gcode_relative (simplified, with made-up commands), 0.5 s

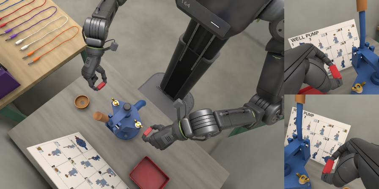R 459 -133 308, 0 50 -87, 100 1 0, 17, tips 12 19 104, 13 59 105, 5 38 53, -9 35 47, -18 35 43. L 466 118 311, -1 -50 -86, -100 3 -1, 17, tips 13 -19 104, 12 -59 105, 5 -38 53, -9 -35 47, -18 -35 43. Base. Camera 616 144 962, -34 -20 -92, -68 73 9

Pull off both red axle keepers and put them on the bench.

T1 G91 G1 X-55.7 Y-48.4 Z-88.7 A-0.2 B0.2 C11.7 S1.3
T2 G91 G1 X-57.4 Y15.8 Z-89.8 A0.2 B0.2 C-11.4 S1.5
